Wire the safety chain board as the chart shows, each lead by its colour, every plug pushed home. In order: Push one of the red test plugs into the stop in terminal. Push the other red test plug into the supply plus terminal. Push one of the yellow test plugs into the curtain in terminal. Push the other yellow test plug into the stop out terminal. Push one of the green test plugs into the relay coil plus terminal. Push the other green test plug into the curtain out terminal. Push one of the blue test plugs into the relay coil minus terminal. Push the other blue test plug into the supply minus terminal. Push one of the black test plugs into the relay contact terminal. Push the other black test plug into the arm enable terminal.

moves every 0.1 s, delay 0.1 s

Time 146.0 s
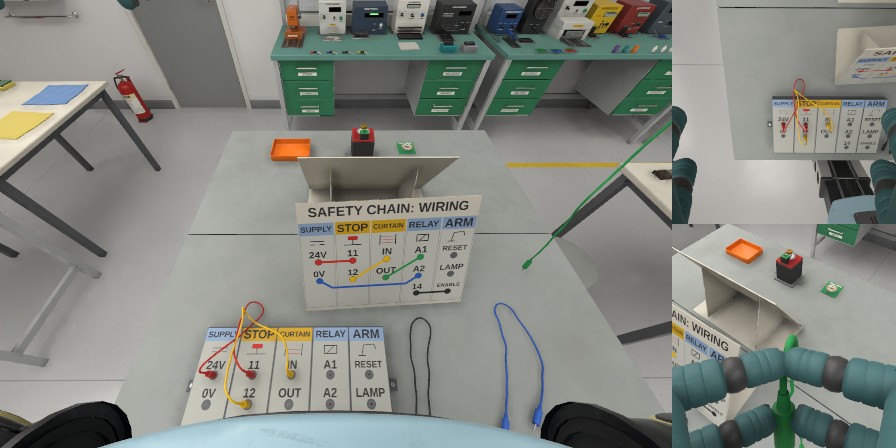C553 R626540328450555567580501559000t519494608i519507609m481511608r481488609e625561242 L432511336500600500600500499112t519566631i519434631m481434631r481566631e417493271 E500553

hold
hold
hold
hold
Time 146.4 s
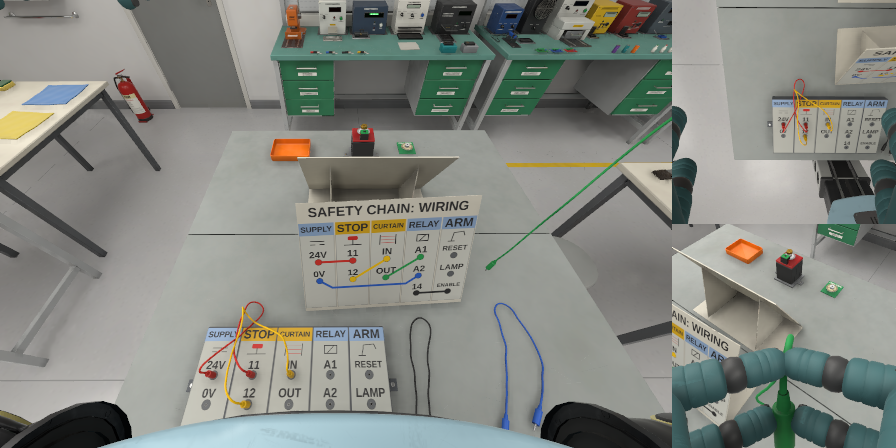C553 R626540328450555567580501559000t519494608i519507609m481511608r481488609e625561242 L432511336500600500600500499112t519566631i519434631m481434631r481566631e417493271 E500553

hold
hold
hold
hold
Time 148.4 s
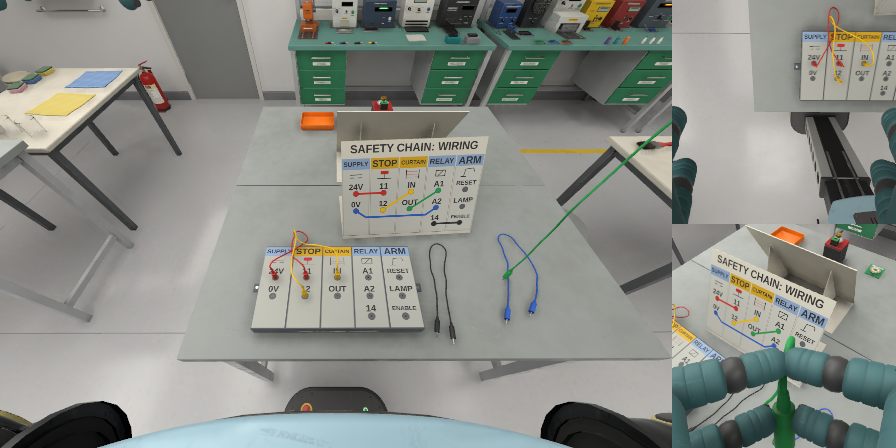C553 R626539329450555567581500559000t519495608i519507609m481511608r481488609e626561246 L432511337500600500600500499112t519566631i519434631m481434631r481566631e418494274 E500553

hold
hold
hold
hold
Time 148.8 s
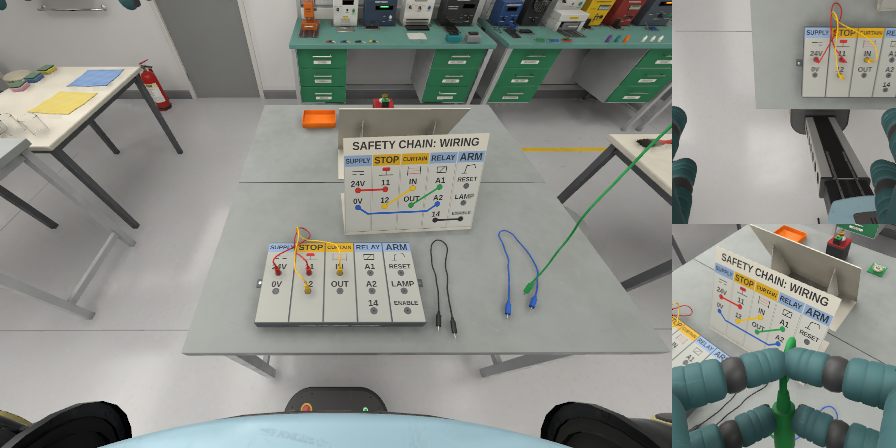C553 R626540329450555567581501559000t519495608i519507609m481511608r481488609e625561242 L432512337500600500600500499112t519566631i519434631m481434631r481566631e417493271 E500553

hold
hold
hold
hold
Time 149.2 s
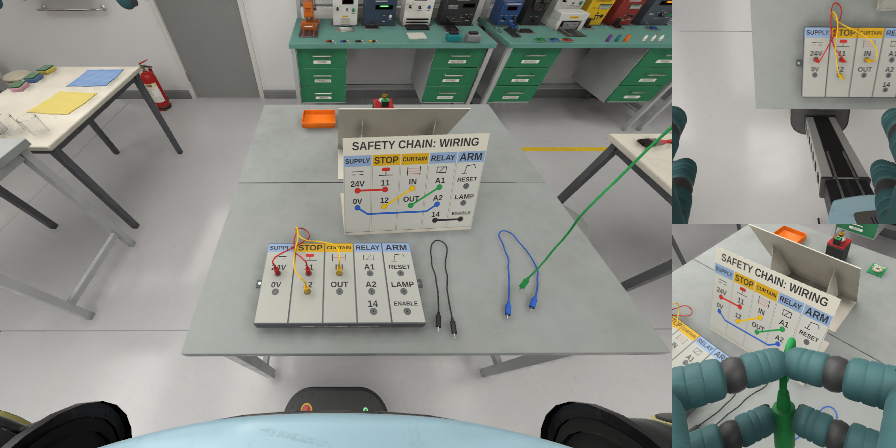C553 R626539328450555567580500559000t519495608i519507609m481511608r481488609e625561243 L432511336500600500600500499112t519566631i519434631m481434631r481566631e417493271 E500553

hold
hold
hold
hold
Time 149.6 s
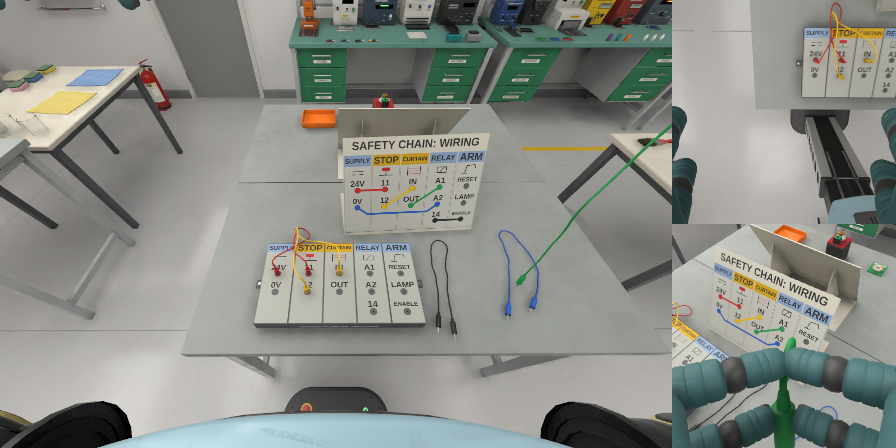C553 R626540328450555567580501559000t519495608i519507609m481511608r481488609e624561242 L432511336500600500600500499112t519566631i519434631m481434631r481566631e417493270 E500553

hold
hold
hold
hold
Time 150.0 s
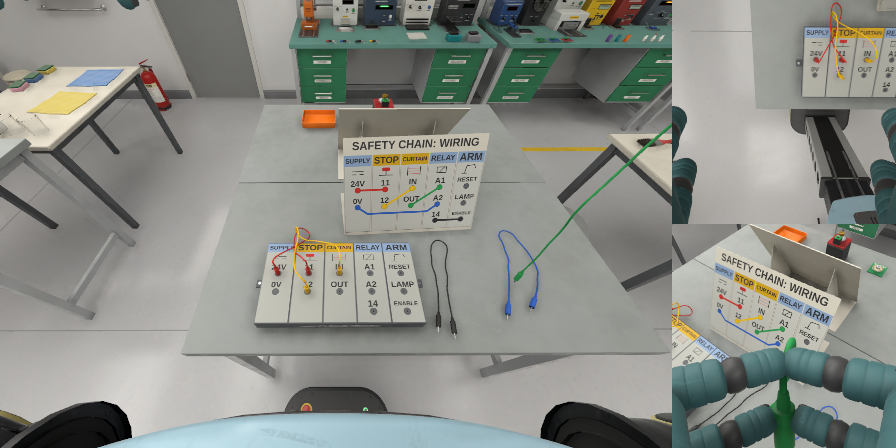C553 R626540328450555567580501559000t519495608i519507609m481511608r481488609e625561243 L432511336500600500600500499112t519566631i519434631m481434631r481566631e417493271 E500553

hold
Rr500510493
hold
hold
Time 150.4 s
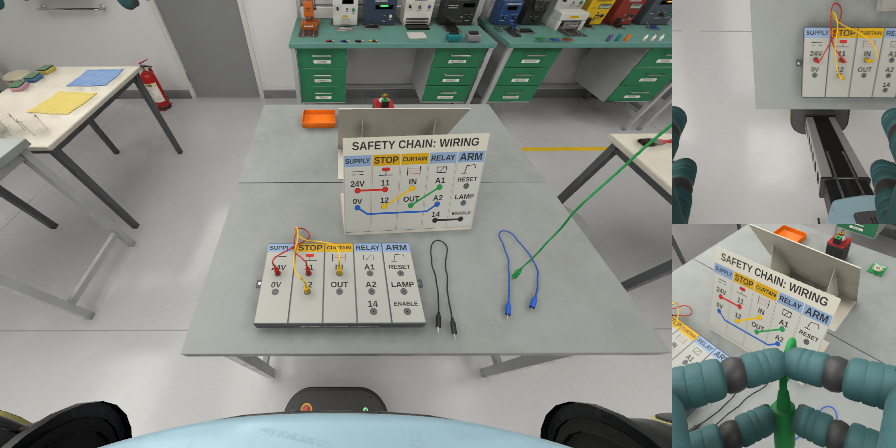C553 R626540328450555567580501559000t519495608i519507609m481511608r481488609e625561242 L432511336500600500600500499112t519566631i519434631m481434631r481566631e417493270 E500553

hold
hold
hold
hold
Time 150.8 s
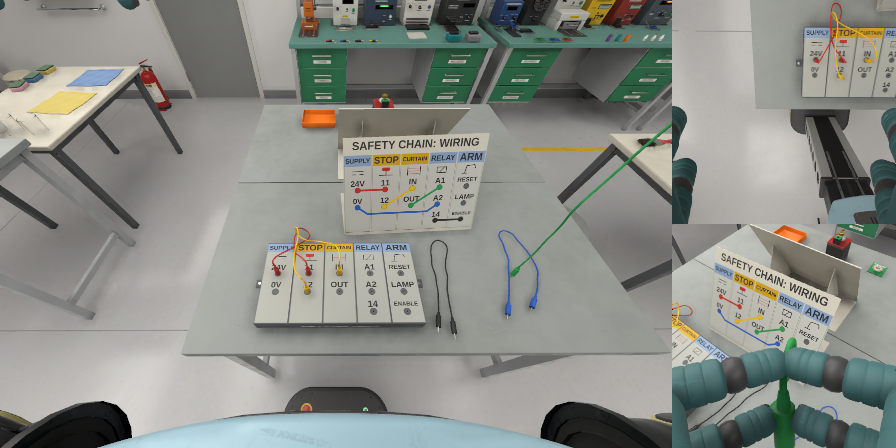C553 R626540328450555567580501559000t519495608i519507609m481511608r481488609e625561242 L432511336500600500600500499112t519566631i519434631m481434631r481566631e417493271 E500553

hold
hold
hold
hold
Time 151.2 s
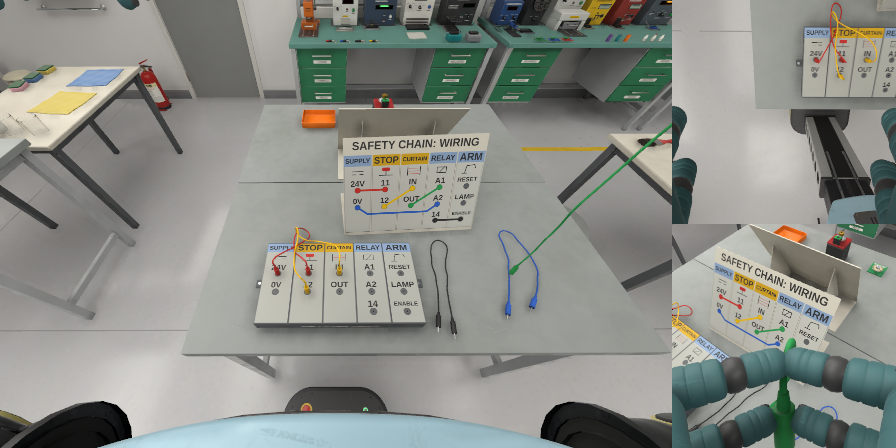C553 R626540328450555567580501559000t519495608i519507609m481511608r481488609e625561243 L432511336500600500600500499112t519566631i519434631m481434631r481566631e417493271 E500553

hold
hold
hold
hold
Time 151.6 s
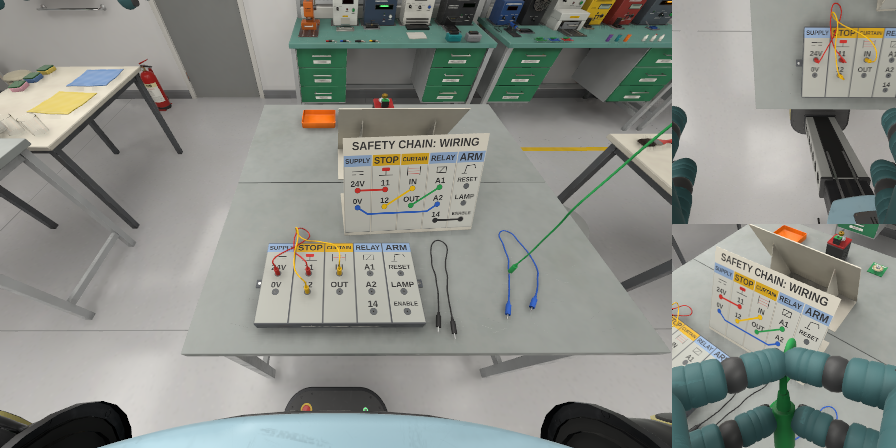C553 R626540328450555567580501559000t519495608i519507609m481511608r481488609e625561242 L432511336500600500600500499112t519566631i519434631m481434631r481566631e417493271 E500553

hold
hold
hold
hold
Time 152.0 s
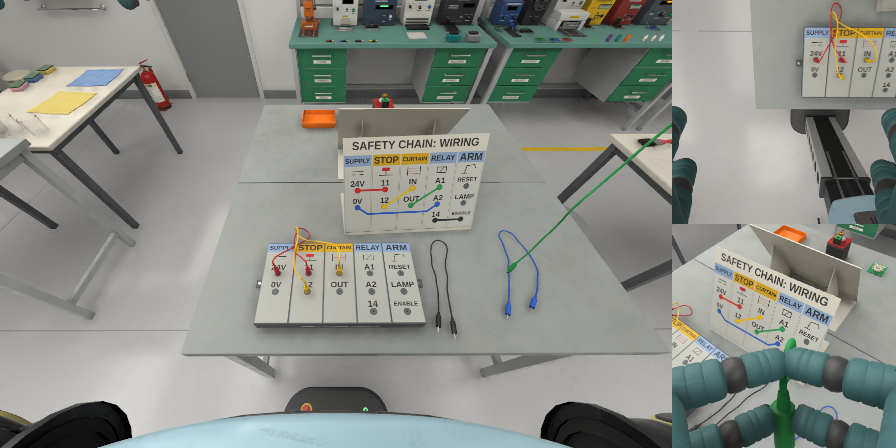C553 R626540328450555567580501559000t519495608i519507609m481511608r481488609e625561243 L432511336500600500600500499112t519566631i519434631m481434631r481566631e417493271 E500553

hold
hold
hold
hold
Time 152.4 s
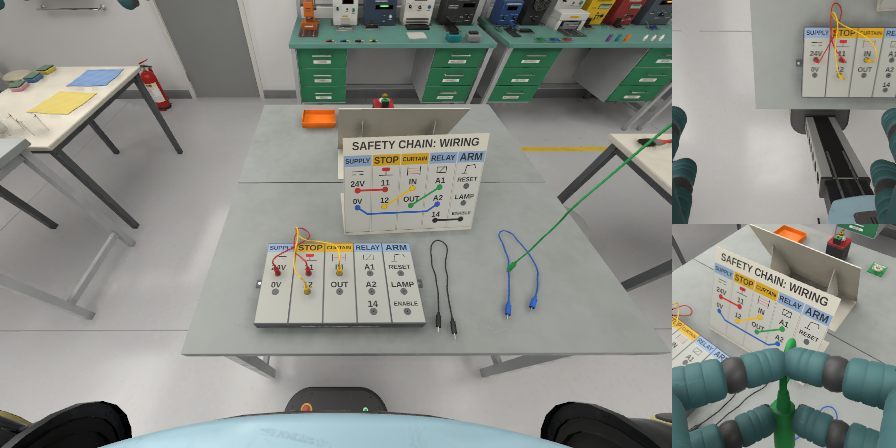C553 R626540328450555567580501559000t519495608i519507609m481511608r481488609e625561242 L432511336500600500600500499112t519566631i519434631m481434631r481566631e417493271 E500553

hold
hold
hold
hold
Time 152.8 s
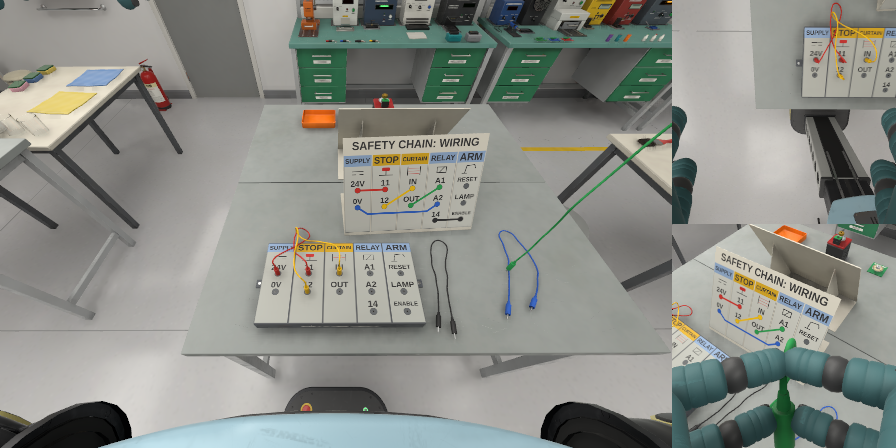C553 R626540328450555567580501559000t519495608i519507609m481511608r481488609e625561243 L432511336500600500600500499112t519566631i519434631m481434631r481566631e417493271 E500553

hold
hold
hold
hold
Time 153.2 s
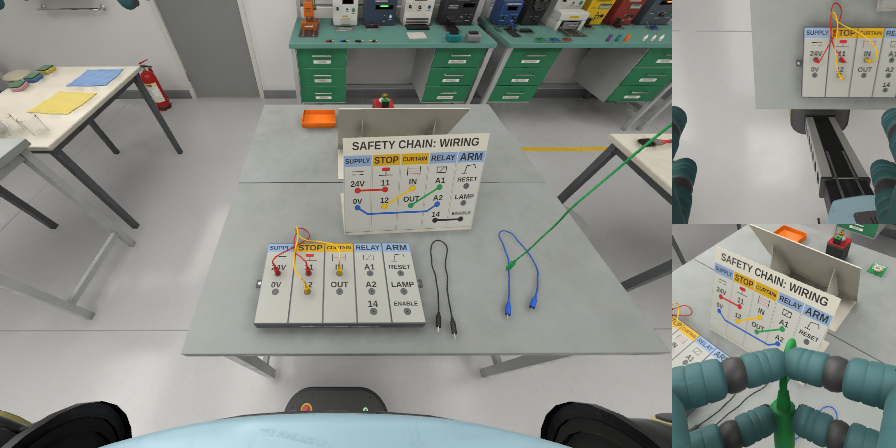C553 R626540328450555567580501559000t519495608i519507609m481511608r481488609e625561243 L432511336500600500600500499112t519566631i519434631m481434631r481566631e417493271 E500553

R498499499
R495498502501501500500
R491497506502501501500
R485497512504502503500
R480499516505503504500
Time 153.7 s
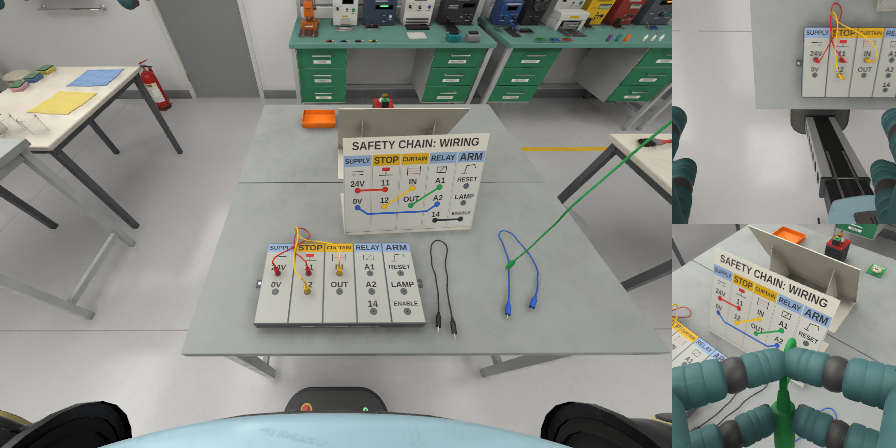C553 R625539330450554568581500559000t519495608i519507609m481511608r481488609e625561243 L432511336500600500600500499112t519566631i519434631m481434631r481566631e417493271 E500553

R476504517507504504500
R474510515508504505500
R474515511508504505500
R474518508508503505500
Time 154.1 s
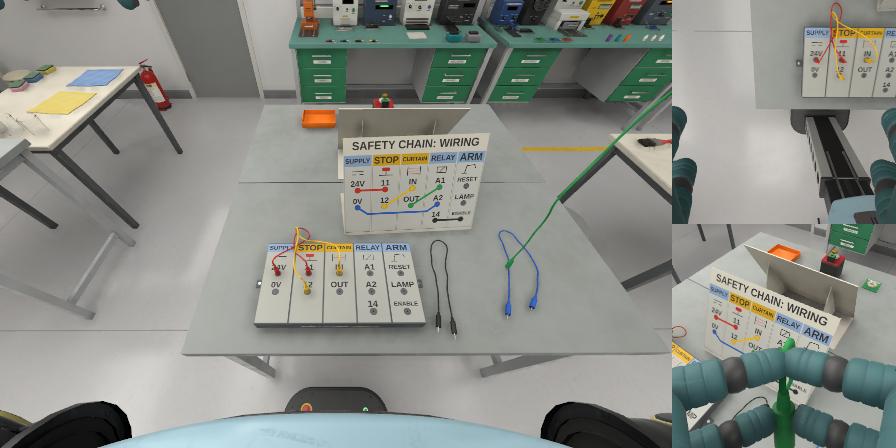C553 R618540335451548573583500556000t519495608i519507609m481511608r481488609e623566243 L432511336500600500600500499112t519566631i519434631m481434631r481566631e417493271 E500553

R473519506507502505500
R471521504507501504500
R464526503507501504500
R458532504508502505500
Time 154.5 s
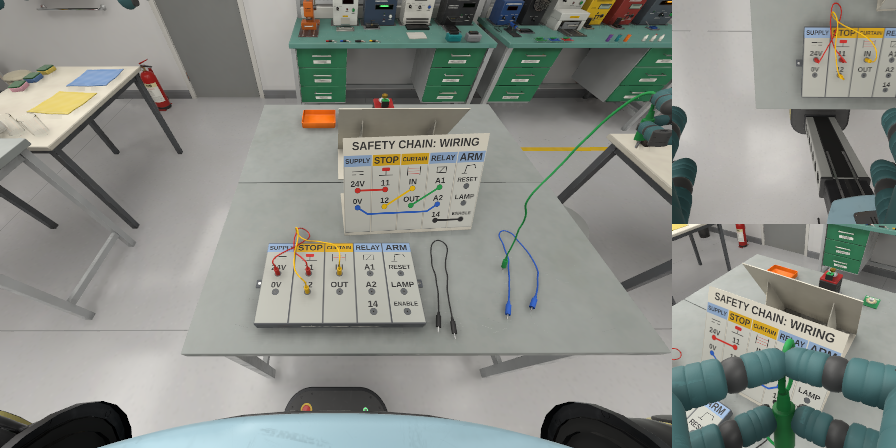C553 R610547338451539578585500553000t519495608i519507609m481511608r481488609e619578243 L432511336500600500600500499112t519566631i519434631m481434631r481566631e417493271 E500553

R448539505509503506500
R439546505510503506500e462549478
R433550505510504506500
R431552503511504506500
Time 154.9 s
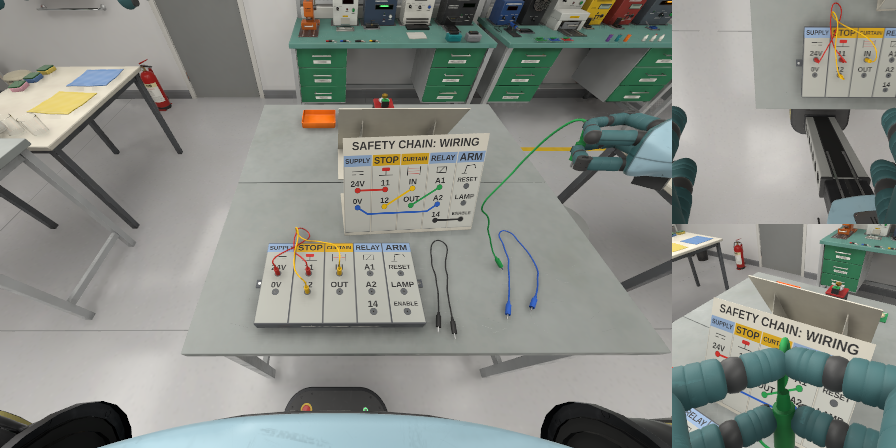C553 R594559341452529583586500550000t519495608i519507609m481511608r481489609e609594239 L432511336500600500600500499112t519566631i519434631m481434631r481566631e417493271 E500553

R430554501511505506500
R431555500510505506500
R432556497509506505500
R433558495509507504500
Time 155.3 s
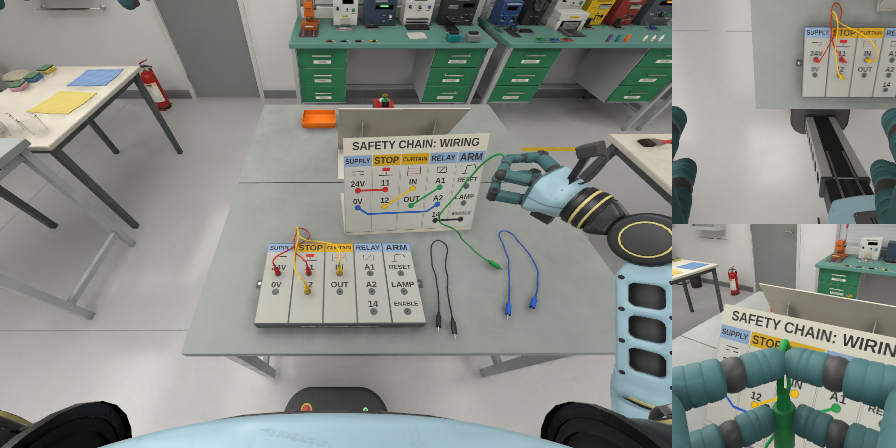C553 R573577343455516588589500545000t519494608i519507609m481511608r481489609e593607229 L432511336500600500600500499112t519566631i519434631m481434631r481566631e417493271 E500553

R435561493508507504500
R437562491507508503500
R439565488506508502500
R442567486504509501500
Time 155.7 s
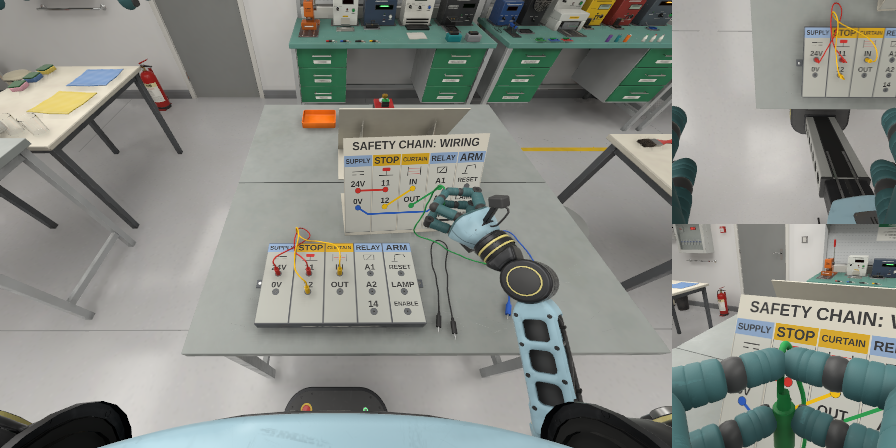C553 R552596342462505593593500538000t519494609i519507609m481511608r481489609e573613217 L432512336500600500600500499112t519566631i519434631m481434631r481566631e417493271 E500553

R446570484503509501500
R450570482502509501500
R457566482501509500500
R465559483500508500500
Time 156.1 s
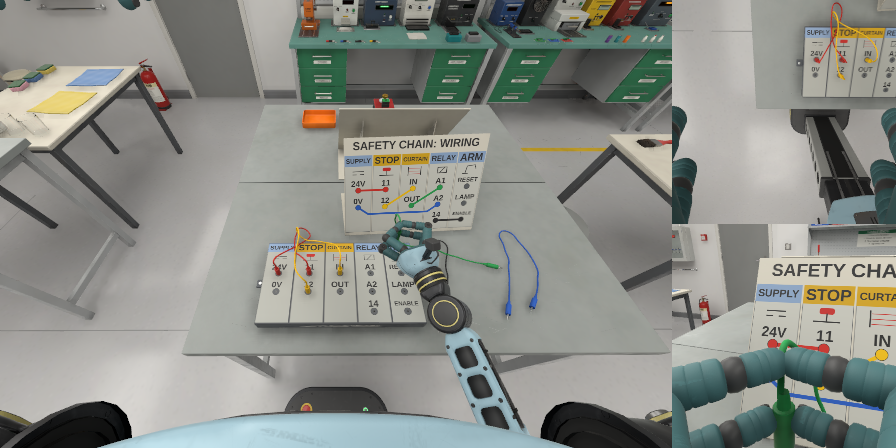C553 R534618338472500596596500528000t519494609i519507609m481511608r481489609e568612211 L432512336500600500600500499112t519566631i519434631m481434631r481566631e418493271 E500553

R474546486499506500500
R481533490499504500500
R489519493
hold
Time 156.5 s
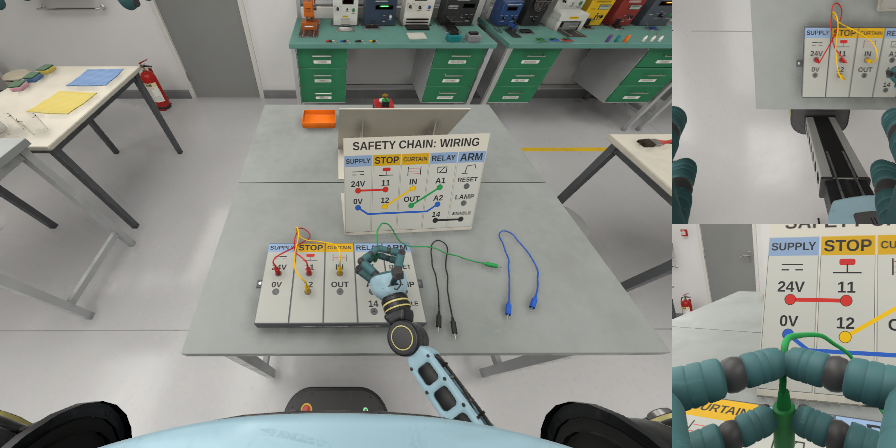C553 R524634334480500598598500520000t519494609i519507609m481511608r481489609e568613214 L432512336500600500600500499112t519566631i519434631m481434631r481566631e417493271 E500553

hold
hold
hold
hold
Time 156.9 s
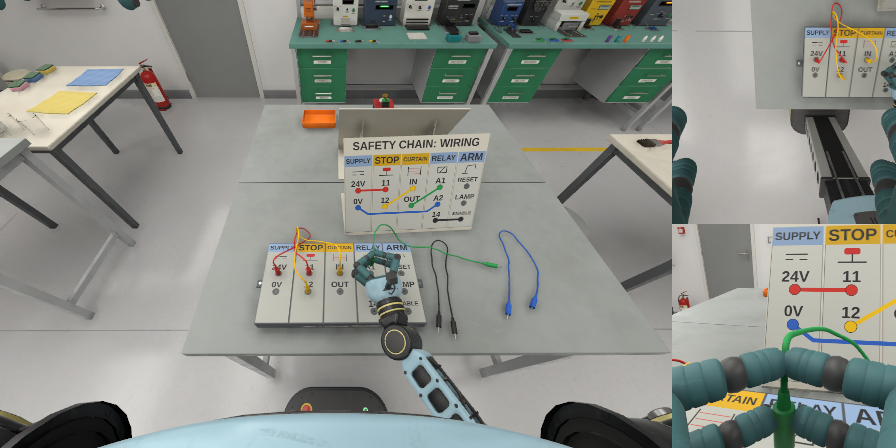C553 R523637333481500598598500519000t519494609i519507609m481511608r481489609e567613215 L432512336500600500600500499112t519566631i519434631m481434631r481566631e417493271 E500553

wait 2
R502500500
hold
R502500500
hold
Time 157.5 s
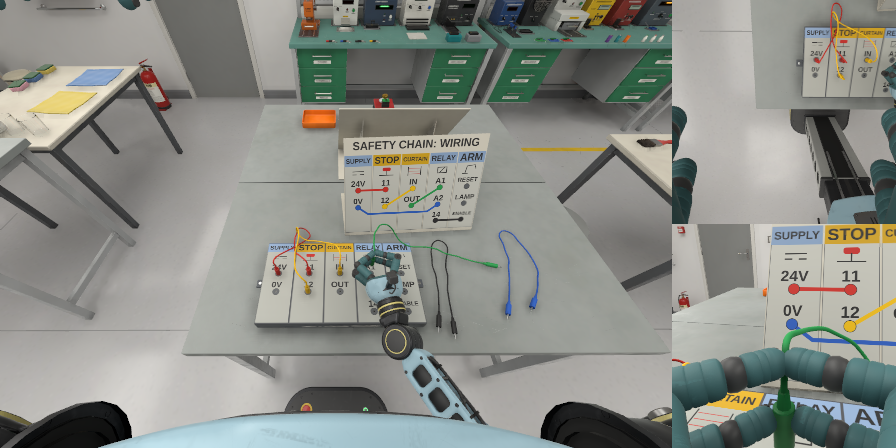C553 R523637333481500598598500519000t519494609i519507609m481511608r481489609e567613215 L432512336500600500600500499112t519566631i519434631m481434631r481566631e417493271 E500553

hold
hold
hold
hold
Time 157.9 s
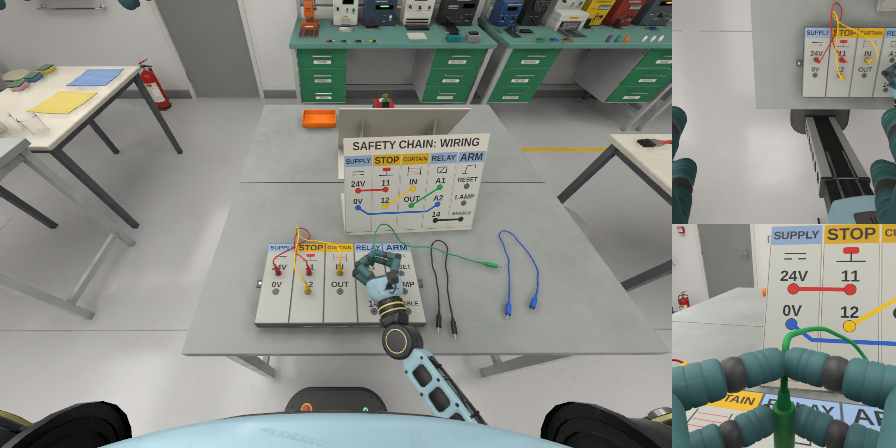C553 R523637333481500598598500519000t519494609i519507609m481511608r481489609e568613215 L432512336500600500600500499112t519566631i519434631m481434631r481566631e417493271 E500553

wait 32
R501505497t500507494i500488491m500489492r500511491
R501510495501500499500t500509492i500485487m500486488r500514488
R501514494t500510492m500485488r500515488
R501514494
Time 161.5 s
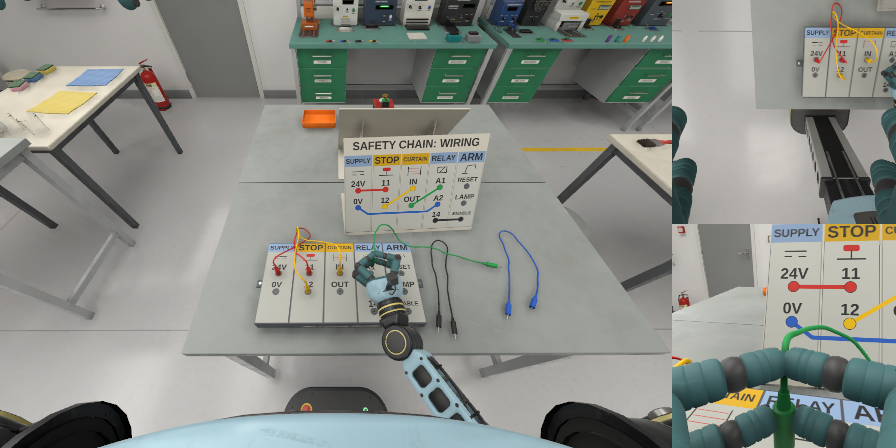C553 R523638333481500598598500519000t519494609i519506609m481511608r481489608e568613215 L432512336500600500600500499112t519566631i519434631m481434631r481566631e417493271 E500553

R501512496
R501510497
R500509498
R500507499
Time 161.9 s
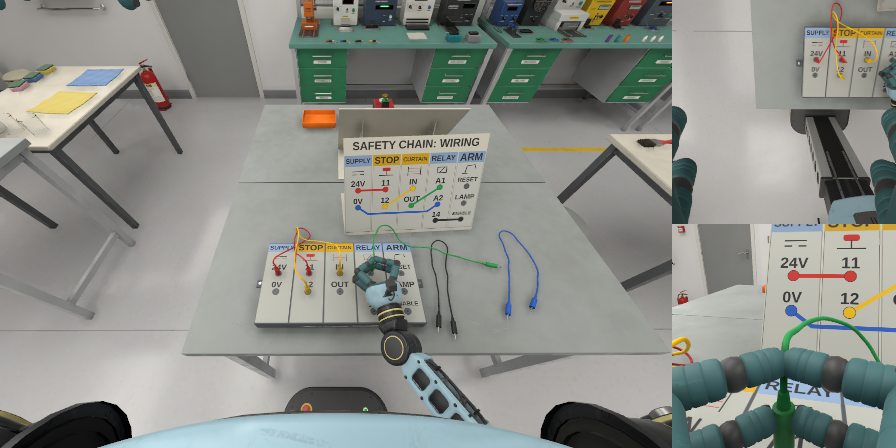C553 R523643332481500598598499519000t519494609i519506609m481511608r481489608e570614217 L432512336500600500600500499112t519566631i519434631m481434631r481566631e417493271 E500553

R500506499
R501505499
R501505499
R501506499
